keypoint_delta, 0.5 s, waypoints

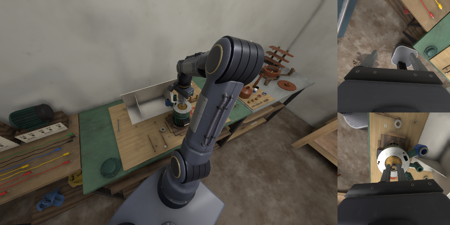R 77 540 512, 0 100 0, -66 0 75, 17. L -612 468 -44, 1 100 0, 48 -1 88, 92. Base. Head -46 52. Camera 793, 0 78 62, 100 0 0

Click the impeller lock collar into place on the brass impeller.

R505510503490499513513499488 L500500500 B500500500
